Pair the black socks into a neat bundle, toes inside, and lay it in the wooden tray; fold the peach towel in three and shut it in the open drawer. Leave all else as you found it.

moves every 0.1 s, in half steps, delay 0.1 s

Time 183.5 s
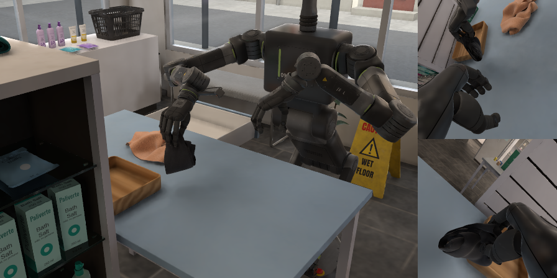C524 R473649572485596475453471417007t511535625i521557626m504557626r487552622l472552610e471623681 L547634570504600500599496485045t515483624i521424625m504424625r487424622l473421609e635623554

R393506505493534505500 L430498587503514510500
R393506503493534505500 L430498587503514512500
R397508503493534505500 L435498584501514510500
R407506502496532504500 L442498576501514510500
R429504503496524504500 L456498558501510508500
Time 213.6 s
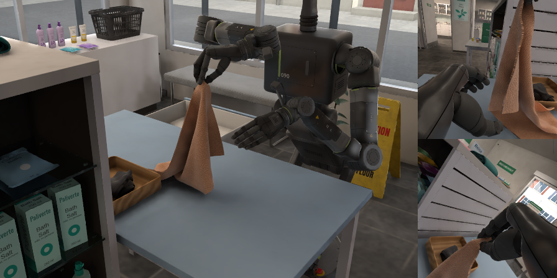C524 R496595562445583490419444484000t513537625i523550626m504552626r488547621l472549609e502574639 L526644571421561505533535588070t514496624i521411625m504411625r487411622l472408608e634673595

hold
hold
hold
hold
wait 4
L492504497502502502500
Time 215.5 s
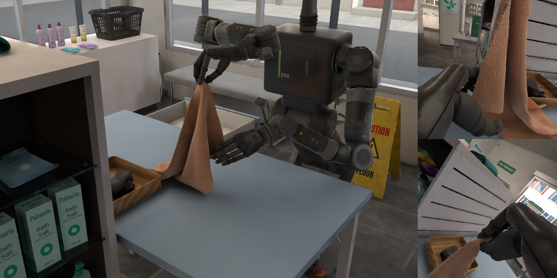C524 R496595562445583490419444484000t513537625i523550626m504552626r488547621l472549609e502574639 L510656569420558516539531587070t514496624i521411625m504411625r487411622l472408608e627673597

hold
hold
hold
hold
Lt501496500i500502500m500502500r500501500l500502501
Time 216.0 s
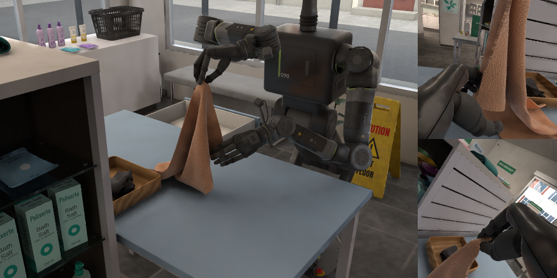C524 R496595562445583490419444484000t513537625i523550626m504552626r488547621l472549609e502574639 L509657570420558516539531587070t514496624i521411625m504411625r487411622l472408608e626674597

Lt501493500i500505500m500505500r500504500l500505501
Lt500493500
Lt500494500i500505500m500505500r500504500l500504500
Lt500495500i500505500m500505500r500505500l500504500
Lt500495500i500505500m500505500l500504500
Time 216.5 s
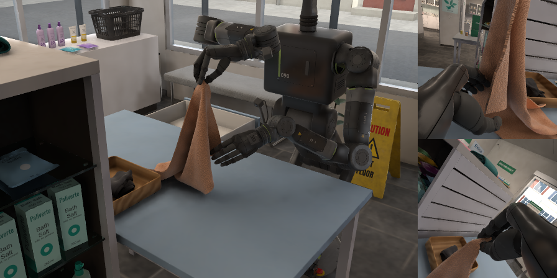C524 R496595562445583490419444484000t513537625i523550626m504552626r488547621l472549609e502574639 L509657570420558516539531587057t515488624i521417625m504416625r487415622l472415609e626674597

Li500505500m500505500r500505500l500504500
Lt500496500i500505500m500505500r500505500l500504500
Li500505500m500505500r500505500l500504500
Lt500497500i500505500m500505500r500505500l500504500
Lt500497500i500505500m500505500r500506500l500504500
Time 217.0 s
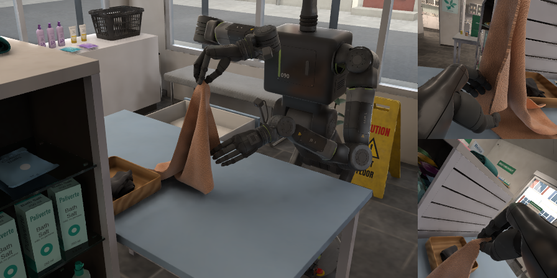C524 R496595562445583490419444484000t513537625i523550626m504552626r488547621l472549609e502574639 L509657570420558516539531587043t515482624i521425625m504424625r487423622l472422609e626674597

Lt500497500i500505500m500505500r500506500l500504500
Lt500497500i500505500m500505500r500506500l500504500
Lt500497500i500505500m500505500r500506500l500504500
Lt500496500i500505500m500505500r500506500l500505500
Li500505500m500505500r500506500l500505500
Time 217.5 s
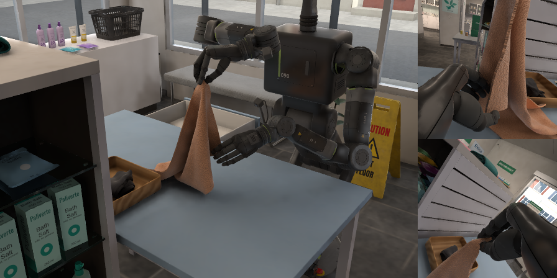C524 R496595562445583490419444484000t513537625i523550626m504552626r488547621l472549609e502574639 L509657570420558516539531587031t515478624i521433625m504432625r487432622l472428609e626674597

Lt500496500i500505500m500505500r500506500l500505500
Lt500496500i500505500m500505500r500506500l500505500
Lt500496500i500506500m500505500r500506499l500506500
Lt500496500i500506500m500505500r500506499l500506500
Lt500496500i500506500m500505500r500506500l500506500
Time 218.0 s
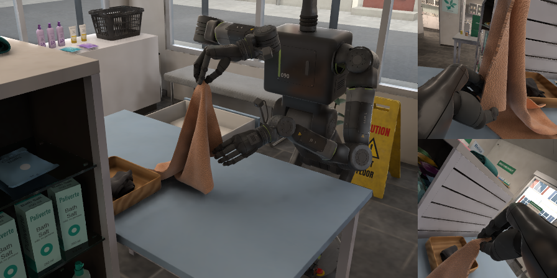C524 R496595562445583490419444484000t513537625i523550626m504552626r488547621l472549609e502574639 L509657570420558516539531587017t515473624i521441626m504440625r487442622l472437610e626674597

Lt500496500i500506500m500505500l500506500
Lt500496500i500506500m500505500r500505500l500506500
Lt500495500i500506499m500505500r500506500l501506500
Lt500495500i500507498m500505500r500506500l501506500
Lt500495500m500506500l500506500
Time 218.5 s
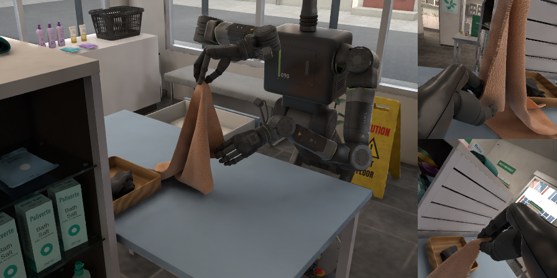C524 R496595562445583490419444484000t513537625i523550626m504552626r488547621l472549609e502574639 L509657570420558516539531587004t515467624i521449626m504448626r487450622l472446610e626674597

Lt499494500
Lt499496499i499503499m500501499
Lt500489497i499507498m501503498
Lt501482494i498511496m501505497
Lt502479493i498513495m501507497
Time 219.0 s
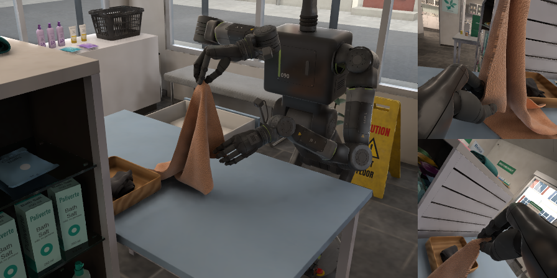C524 R496595562445583490419444484000t513537625i523550626m504552626r488547621l472549609e502574639 L509657570420558516539531587001t515466625i522449626m504451625r487453622l472451610e626674597

hold
hold
hold
hold
hold
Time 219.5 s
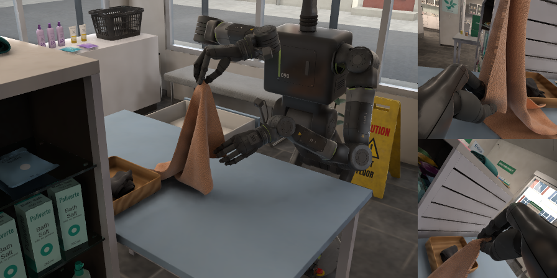C524 R496595562445583490419444484000t513537625i523550626m504552626r488547621l472549609e502574639 L509657570420558516539531587000t515465625i521449626m505452625r487453622l472451610e626674597

hold
hold
hold
hold
R498488504500496500500 L507486495498500500500
R494478503500494500500e497476514 L512472485496500498500
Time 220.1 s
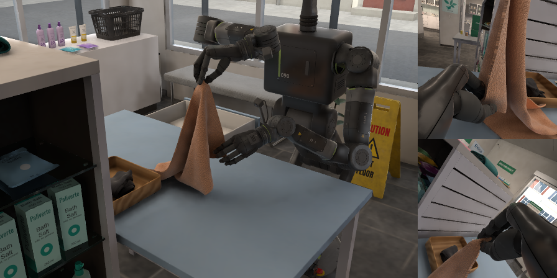C524 R496595562445583490419444484000t513537625i523550626m504552626r488547621l472549609e502574639 L509657570420558516539531587000t515465625i521449626m505452625r487453622l472451610e626674597

R485460504500490500500e493460523 L521450470491498493500
R481448506500488498500e489460529 L528434461487498489500
R477442506500484498500e481470532 L531418451487500489500
R473446507500482498500e477478532 L532414447487500489500
R469452507500482498500e474482535 L532412443485500488500
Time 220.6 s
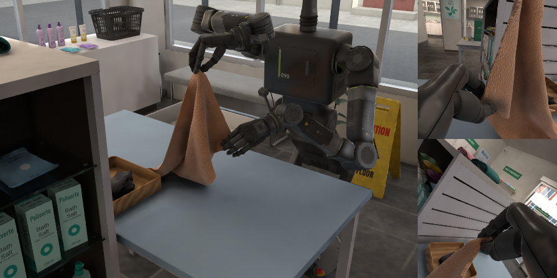C524 R493586562447584485420445476000t514537625i523550626m504552626r488547621l472549609e499567644 L515644561424564510540535585000t515466625i521449626m505452625r487453622l472451610e627667586

R469460509500484498500 L530412443485498486500
R469466509500484500500 L526412442487498487500
R467472507500484500500 L522408442487498489500
R467478505500484500500 L518410442487500489500e490422443
R470484503500484498500 L514408443485500488500
